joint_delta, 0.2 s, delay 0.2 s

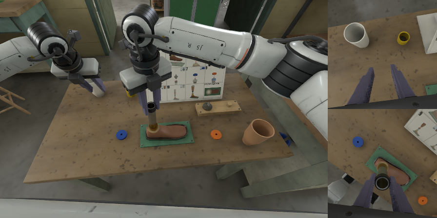R joints 86 2 -81 82 -95 98 43, 430 58 208, -1 0 -100, 60 -80 0, 34. L joints 71 55 -69 103 -116 85 51, 548 301 179, 34 5 -94, 12 -99 -1, 42. Torso joints 338. Base. Head 2 53. Camera 145 3 579, 61 2 -79, 4 -100 0

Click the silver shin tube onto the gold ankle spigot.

R484503486503485483500466 B500500500 E500500
